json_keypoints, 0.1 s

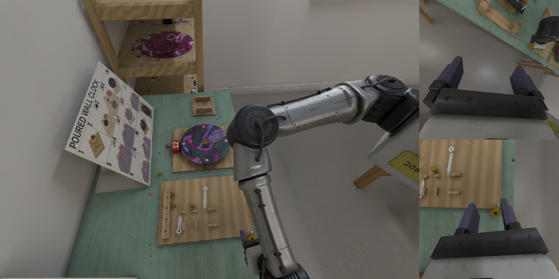R 480 -227 56, -30 -65 -70, -90 43 -1, 44. L 466 191 274, 43 -39 -81, -35 -90 25, 94. Base. Camera 659 -209 659, -40 -47 -79, -76 64 1
{"right": {"points": [515.8, -148.5, 139.8, 508.7, -240.2, 56.3, 450.7, -212.9, 55.9]}, "left": {"points": [414.4, 238.3, 370.8, 446.4, 139.6, 287.8, 486.5, 242.4, 259.3]}, "base": [0.0, 0.0, 0.000]}

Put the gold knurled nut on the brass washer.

{"right": {"points": [515.3, -147.5, 138.8, 502.0, -237.9, 54.6, 446.0, -206.8, 54.4]}, "left": {"points": [414.5, 238.2, 371.3, 446.5, 139.5, 288.4, 486.6, 242.3, 259.8]}, "base": [0.0, 0.1, 0.000]}
